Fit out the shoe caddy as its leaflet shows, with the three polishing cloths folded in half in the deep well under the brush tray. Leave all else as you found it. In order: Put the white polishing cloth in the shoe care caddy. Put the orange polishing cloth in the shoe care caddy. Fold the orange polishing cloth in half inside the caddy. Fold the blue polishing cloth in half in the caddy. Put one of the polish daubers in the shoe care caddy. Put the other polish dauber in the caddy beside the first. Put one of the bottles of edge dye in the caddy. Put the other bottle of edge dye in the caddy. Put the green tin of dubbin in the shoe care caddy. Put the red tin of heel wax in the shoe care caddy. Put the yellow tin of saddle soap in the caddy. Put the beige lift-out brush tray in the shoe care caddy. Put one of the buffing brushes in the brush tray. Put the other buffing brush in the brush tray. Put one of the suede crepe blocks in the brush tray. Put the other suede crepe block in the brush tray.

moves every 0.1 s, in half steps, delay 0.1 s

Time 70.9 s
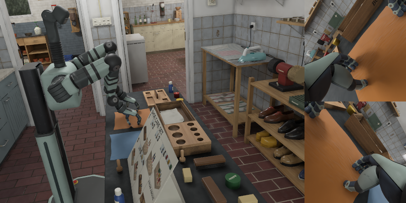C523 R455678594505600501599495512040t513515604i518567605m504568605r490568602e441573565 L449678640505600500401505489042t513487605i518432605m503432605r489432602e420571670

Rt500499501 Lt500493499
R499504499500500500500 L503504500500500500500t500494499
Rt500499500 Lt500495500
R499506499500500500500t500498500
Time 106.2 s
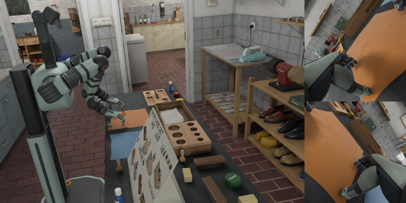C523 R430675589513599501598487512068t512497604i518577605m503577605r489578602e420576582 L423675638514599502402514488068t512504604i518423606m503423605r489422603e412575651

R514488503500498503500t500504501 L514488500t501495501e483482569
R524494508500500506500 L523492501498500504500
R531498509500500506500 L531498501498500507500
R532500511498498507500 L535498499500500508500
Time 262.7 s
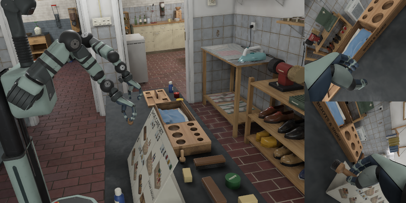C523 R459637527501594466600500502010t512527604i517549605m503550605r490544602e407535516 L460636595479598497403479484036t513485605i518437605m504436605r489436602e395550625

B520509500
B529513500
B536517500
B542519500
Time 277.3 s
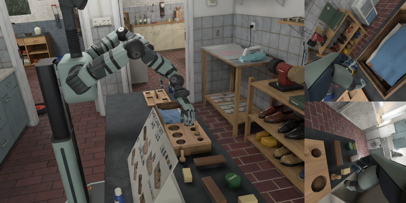C523 R527636506477595481556497417033t512517604i518561605m504562605r490562602e474550523 L509636630479598497403479484036t513485605i518437605m504436605r489436602e444550660

R488506476505530487500
R486506477503530489500
R485508476503530489500
R486506477505530487500e503508492
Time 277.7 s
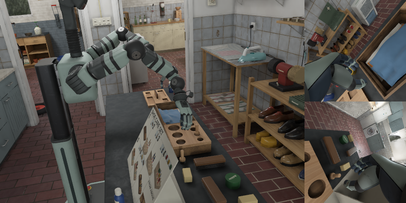C523 R525638501482598489535495406033t512517604i518561605m504562605r490562602e474551521 L509636630479598497403479484036t513485605i518437605m504436605r489436602e444550660

R486506477505530487500e503506494
R486506477503530489500e503508492
R486506477503530489500
R486506477505530487500
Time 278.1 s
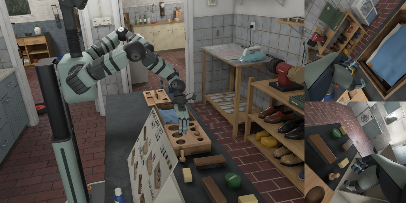C523 R523640497489599495515496401033t512517604i518561605m504562605r490562602e474551518 L509636630479598497404479484036t513485605i518437605m504436605r489436602e444550660

R486508480503528489500
R488512481502524490500
R490516487502520493500
R492520491503514494500
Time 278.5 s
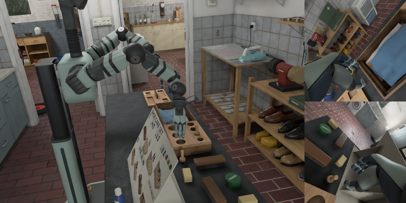C523 R521642492498600499491499400033t512517604i518561605m504562605r490562602e475553513 L509636630479598497403479484036t513485605i518437605m504436605r489436602e444550660

R494526497
R496528498
R497526500
R499522501
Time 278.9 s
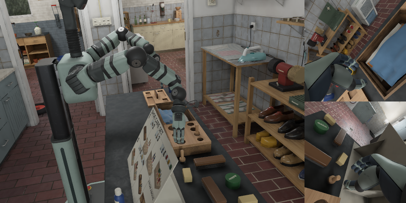C523 R520648490500600500485500401033t512516604i518561605m504562605r490562602e476557511 L509636630479598497404479484036t513485605i518437605m504436605r489436602e444550660

R499516501
R497508500
hold
hold
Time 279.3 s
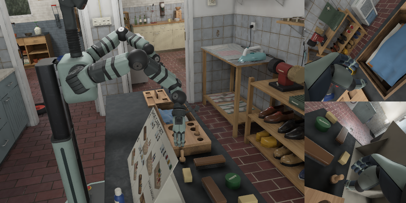C523 R520652490500600500485500401033t512517604i518561605m504562605r490562602e477559512 L509636630479598497404479484036t513485605i518437605m504436605r489436602e444550660

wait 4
R497498503
hold
hold
hold
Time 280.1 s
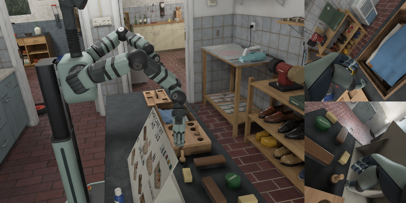C523 R520652491500600501485500401033t512517604i518561605m504562605r490562602e477559512 L509636630479598497403479484036t513485605i518437605m504436605r489436602e444550660

R497502500
R497506500
R499510499
R499514499
R500518500
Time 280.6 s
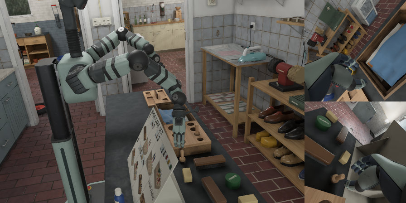C523 R520653491500600500485500401033t512517604i518561605m504562605r490562602e477561512 L509636630479598497403479484036t513485605i518437605m504436605r489436602e444550660

R500522500
R500522500
R500522500
R497522500
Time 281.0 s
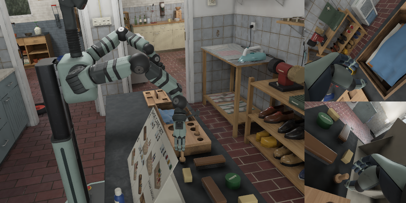C523 R521658490500600501485500401033t512517604i518561605m504562605r490562602e478564513 L509636630479598497403479484036t513485605i518437605m504436605r489436602e444550660

R497522500
R497520500
R497516500
R497512500
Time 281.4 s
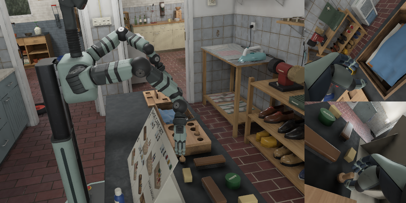C523 R521664490500600501485501401033t512517604i518561605m504562605r490562602e479568513 L509636630479598497403479484036t513485605i518437605m504436605r489436602e444550660

R499506501
hold
hold
hold
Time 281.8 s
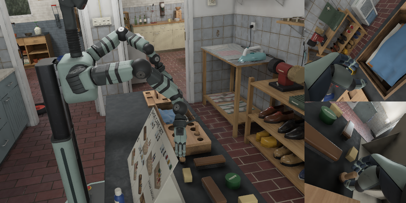C523 R521666490500600500485500401033t512517604i518561605m504562605r490562602e479570514 L509636630479598497403479484036t513485605i518437605m504436605r489436602e444550660

Rt500504500i500496500m499497500r500497500
Rt500505500i500495500m499495500r500495500
Rt500505500i500495500
Rt500505500i500495500m500495500r500495500
Rt500504500i500495500m500495500r500495500
Rt500504500i500494500m500495500
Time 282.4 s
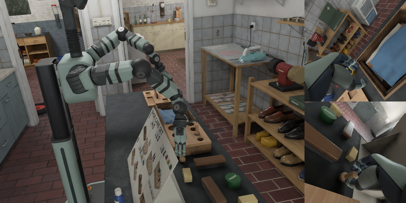C523 R521666490500600500485500401022t513522604i518556605m503557605r490557602e479570514 L509636630479598497404479484036t513485605i518437605m504436605r489436602e444550660

Rt500504500i500494500m500495500r500495500
Rt500504500i500494500m500495500r500495500
Rt500504500i500494500m500495500r500495500
Ri500494500m500495500r500495500
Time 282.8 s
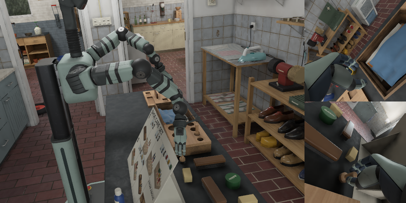C523 R521666490500600501485500401011t513526605i518549606m503551605r490552602e479570514 L509636630479598497404479484036t513485605i518437605m504436605r489436602e444550660

Rt500504499i499497499m500499500r500494500
Rt501510497i499495498m501498499r500494500
Rt502517494i499493496m501497498r500496500
Rt502518493i499491496m501495497
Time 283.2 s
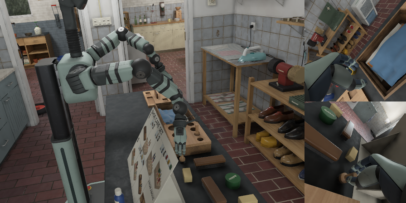C523 R521665490500600500485500401008t513527605i518546606m503550606r490545602e479570514 L509636630479598497403479484036t513485605i518437605m504436605r489436602e444550660

Rt501517494i499490496m500493497r500499500
Rr500498500
Rm500492497
Rr500499500
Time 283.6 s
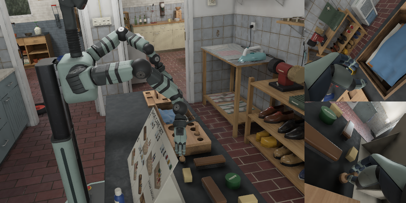C523 R521666490500600500485500401006t513529604i517546605m503550606r490543602e479570514 L509636630479598497404479484036t513485605i518437605m504436605r489436602e444550660

hold
hold
R497494500
R497488500
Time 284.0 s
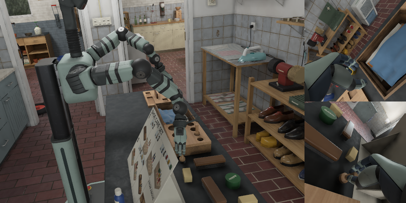C523 R521665490500600500485500401006t513529604i517546605m503550606r490542602e479570514 L509636630479598497404479484036t513485605i518437605m504436605r489436602e444550660

R497480500
R496474501
R496470501
R497470500
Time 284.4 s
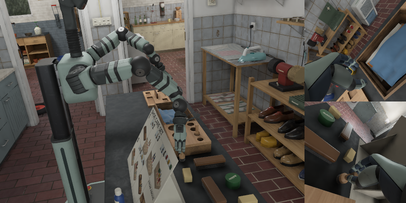C523 R521661490500600500485500401006t513529604i517546605m503550606r490542602e479567513 L509636630479598497404479484036t513485605i518437605m504436605r489436602e444550660

R497474500
R497480500
R497486500
R497492500
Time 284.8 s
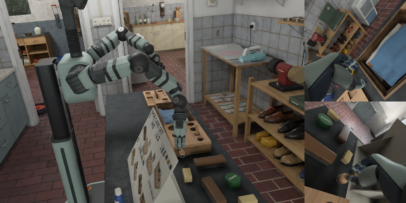C523 R521657490500600500485500401006t513529604i517546605m503550606r490542602e478563513 L509636630479598497403479484036t513485605i518437605m504436605r489436602e444550660

hold
hold
R499492501
R497484503499498499500
R497472503499496499500
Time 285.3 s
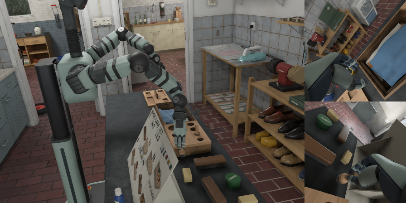C523 R521656490500600501485500401006t513529604i517546605m503550606r490542602e478562512 L509636630479598497404479484036t513485605i518437605m504436605r489436602e444550660

R497464503500492500500
R498458504500488500500
R503458506500486500500t500515494m501492496
R507464510500482500500
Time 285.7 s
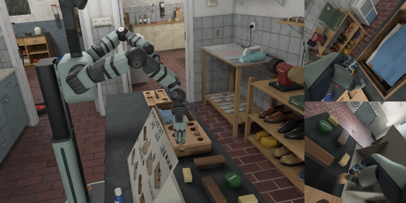C523 R521650491500600500489500401006t513529604i517546605m503550606r490542602e476556512 L509636630479598497404479484036t513485605i518437605m504436605r489436602e444550660

R511472514500476500500
R515480519500472500500
R518486522500470500500
R519490523500468500500
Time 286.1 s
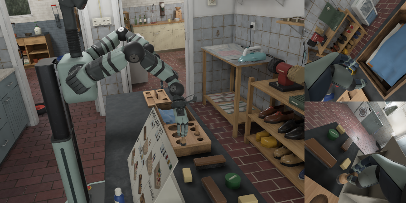C523 R523643493500600500505500400006t512529604i517545605m503550605r490542602e473551512 L509636630479598497404479484036t513485605i518437605m504436605r489436602e444550660

R521492522500468500500
R522492523501468499500
R521492525501468499500
R521492525500468500500
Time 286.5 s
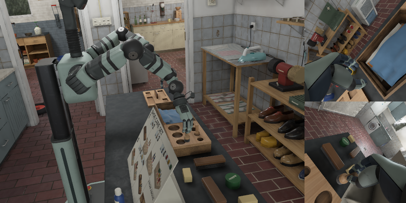C523 R528641498500600500529500404006t512529604i517545605m503550605r490542602e472548513 L509636630479598497404479484036t513485605i518437605m504436605r489436602e444550660

R521494522499468499500
R522496523499468499500
R522500526499468499500
R522500526499468499500
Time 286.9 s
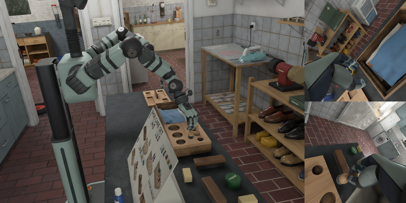C523 R534640504500600499554499416006t512529604i517545605m503550605r490542602e471546514 L509636630479598497403479484036t513485605i518437605m504436605r489436602e444550660

R522502523499468499500
R522500523499468499500
R522502523499468499500
R522502523499470499500
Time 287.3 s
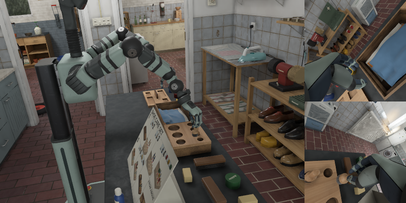C523 R539641509501600498573498432006t512529604i517545605m503550605r490542602e471546514 L509636630479598497404479484036t513485605i518437605m504436605r489436602e444550660

R518506522499472499500
R514510517499478499500
R510512510499486499500
R504514507500492500500
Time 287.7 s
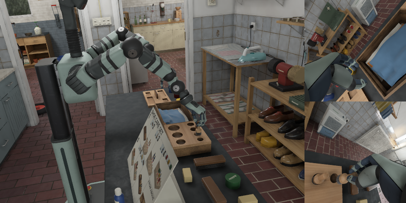C523 R544642514502600497585497447006t512529604i517545605m503550605r490542602e472547514 L509636630479598497403479484036t513485605i518437605m504436605r489436602e444550660

R500514503
R497512500
R497506500
hold
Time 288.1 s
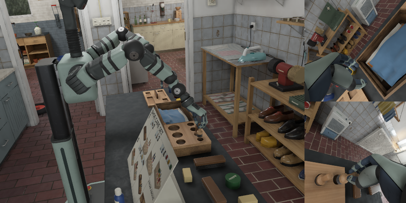C523 R545646515502600497587497451006t512529604i517545605m503550605r490542602e473550515 L509636630479598497404479484036t513485605i518437605m504436605r489436602e444550660

R497498500
hold
Rt500515495i500492497m501491496
hold
R499500501
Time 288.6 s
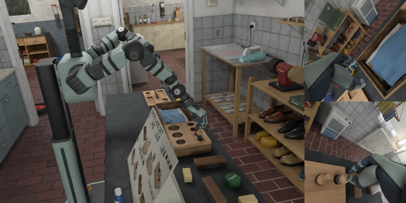C523 R545646515502600497587497451006t512529604i518545605m503550605r490542602e473550515 L509636630479598497403479484036t513485605i518437605m504436605r489436602e444550660

R500504500
R500506500
R501508499
R500508500
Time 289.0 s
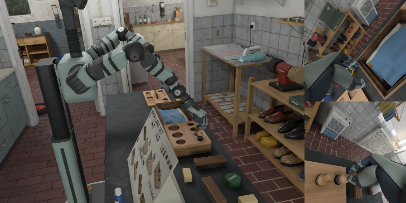C523 R545647515502600497587497451006t512529604i518545605m503550606r490542602e474551515 L509636630479598497403479484036t513485605i518437605m504436605r489436602e444550660

R499508499
R497508500
R497508500
R499506501
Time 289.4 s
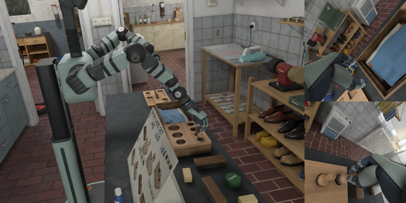C523 R546649515502600497587497451006t512529604i518544605m503550606r490542602e475553515 L509636630479598497404479484036t513485605i518437605m504436605r489436602e444550660

R497506500t502515495i499494498m501490495
R497506500
R497504500
hold
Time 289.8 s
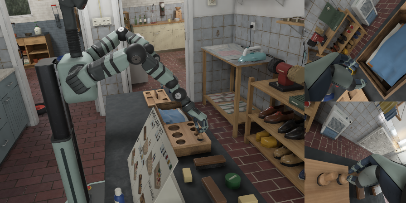C523 R546651515502600497587497451006t512529604i518545605m503550605r490542602e475554515 L509636630479598497403479484036t513485605i518437605m504436605r489436602e444550660

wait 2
R497500500
R497502500
R497504500
R497506500
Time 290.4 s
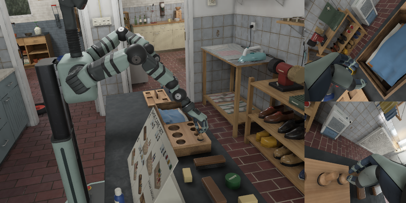C523 R546652515502600497587497451006t513529604i518545605m503550605r490542602e475554515 L509636630479598497403479484036t513485605i518437605m504436605r489436602e444550660

R497506500
R497504500
hold
hold
Rt501508498i500497499m500495498
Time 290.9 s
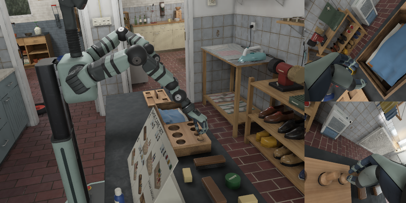C523 R546653515502600497587497451006t513529604i518545605m503550605r490542602e476555516 L509636630479598497403479484036t513485605i518437605m504436605r489436602e444550660

Rt500501500i500499500m500499500
Rt500499500i500501500m500501500r500501500
hold
Rt500499500i500502500m500501500r500502500
Ri500502500m500501500r500502500
Rt500495500i500506500m500505500r500506500
Rt500491499i500511499m500509499r500512500
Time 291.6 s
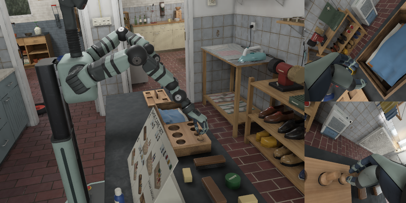C523 R546653515502600497587497451010t512526605i518547606m503552606r490543602e476556516 L509636630479598497404479484036t513485605i518437605m504436605r489436602e444550660

Rt500490500i500514500m500510500r500515500
Rt500493500r500511500
Rt500497500m500503500r500509500
hold
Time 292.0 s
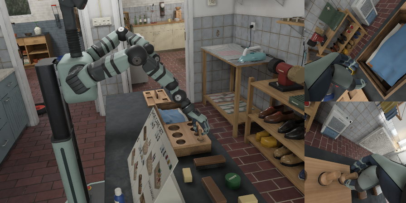C523 R546653515502600497587497451032t512517604i518561605m503562606r489558602e476556516 L509636630479598497403479484036t513485605i518437605m504436605r489436602e444550660

hold
hold
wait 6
R497494500
R497488500
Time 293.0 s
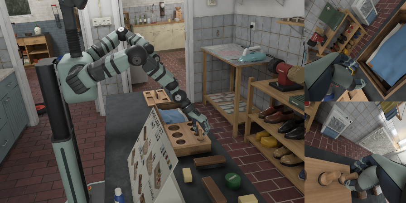C523 R546653515502600497587497451032t512517604i518562606m503562605r489562602e476556516 L509636630479598497404479484036t513485605i518437605m504436605r489436602e444550660

R497480500
R497474500
R499466501
R499462501
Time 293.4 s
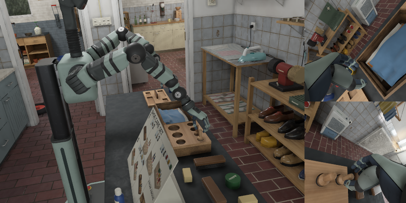C523 R546649515502600497587497451032t512517604i518562606m503562605r489562602e475553515 L509636630479598497404479484036t513485605i518437605m504436605r489436602e444550660

R497464500
R497470500
R497478500
R497486500
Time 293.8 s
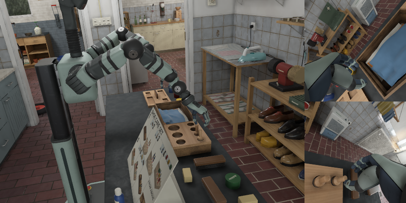C523 R546642515502600497587497451032t512517604i518562606m503562605r489562602e472548515 L509636630479598497403479484036t513485605i518437605m504436605r489436602e444550660

R497492500
hold
hold
R493496507t500499500i500502500m500502500r500502500
R488492514t500495500i500505500m500505500r500505500
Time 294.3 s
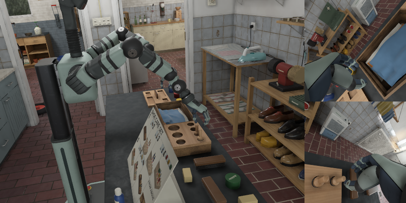C523 R546641515502600497587497451032t512517604i518562606m503562605r489562602e472547515 L509636630479598497404479484036t513485605i518437605m504436605r489436602e444550660

R478486523501498501500t500492500i500508500m500508500r500509500
R469482535t500489500i500510500m500510500r500511500
R462478544504500502500t500488500i500511500m500511500r500511500
R458478551t500490500i500509500m500509500r500509500e487478512
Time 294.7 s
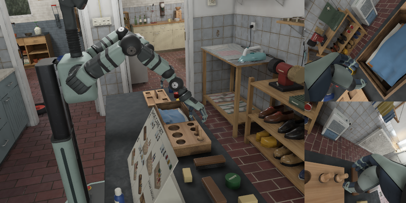C523 R542639519502600498588498452047t512510604i518569606m503569605r489570602e470544516 L509636630479598497404479484036t513485605i518437605m504436605r489436602e444550660

R452482554501498501500e488480514
R450486555501496501500
R450492555501496501500
R449496554501496501500
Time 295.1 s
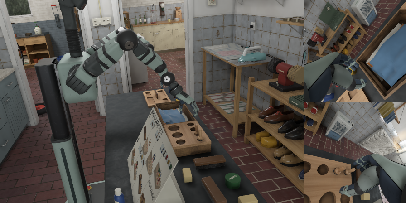C523 R532635531501600500588499453065t512500604i518578606m503578605r489579602e467538519 L509636630479598497404479484036t513485605i518437605m504436605r489436602e444550660

R449498554500496500500
R449498554500496500500
R449498554500496500500
R451498552500494500500
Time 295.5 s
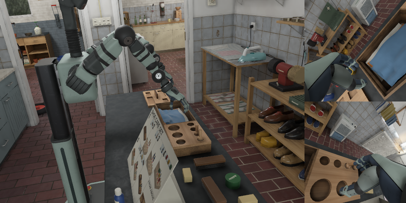C523 R522635541501600500589500455065t512500604i518578606m503578605r489579602e464535525 L509636630479598497404479484036t513485605i518437605m504436605r489436602e444550660

R455500546
R462500539500496500500
R472500526
R483498517
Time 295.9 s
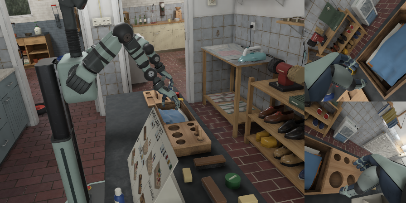C523 R511635553501600500591499459065t512500604i518578606m503578605r489579602e462533533 L509636630479598497403479484036t513485605i518437605m504436605r489436602e444550660

hold
hold
hold
hold
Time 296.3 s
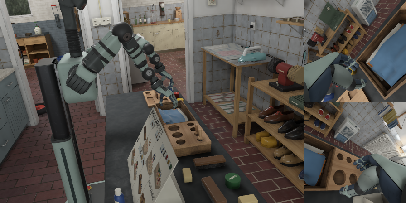C523 R509634555501600500591499459065t512500604i518578606m503578605r489579602e461533535 L509636630479598497403479484036t513485605i518437605m504436605r489436602e444550660

hold
R499500499
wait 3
B497499500
B488498500
B476496500
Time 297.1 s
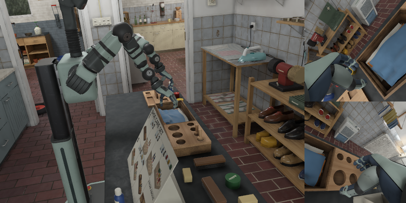C523 R510635555501600500591499459065t512500604i518578606m503578605r489579602e461533534 L509636630479598497404479484036t513485605i518437605m504436605r489436602e444550660

R490494496500500500500 B464494500
B454492500
B446490500
B441490499
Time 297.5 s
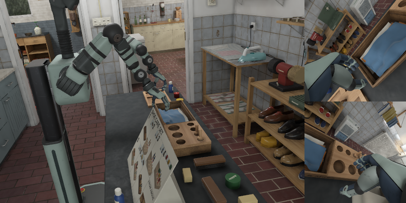C523 R496635550500600500591500459065t512500604i518578606m503578605r489579602e447532529 L495636625479598497404479484036t513485605i518437605m504436605r489436602e429549655

B439490499
B439489500
B443490500
B449491500
